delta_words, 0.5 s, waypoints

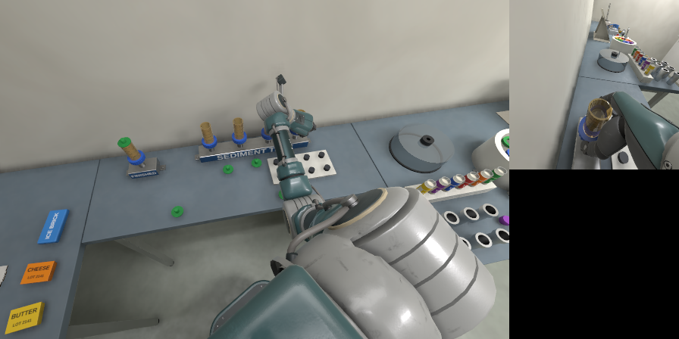R 163 613 576, 4 91 42, 99 1 -11, 49, tips 15 11 124, 24 74 125, 6 76 125, -10 42 57, -22 41 51. Base. Head -38 58. Camera 709, 0 85 53, 100 0 0

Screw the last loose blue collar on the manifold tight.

R right 1 up 1 away 1 tipaway 1 ccw 54 open 9t499496500i500506500m500505500r500499501l500500500 B500500500
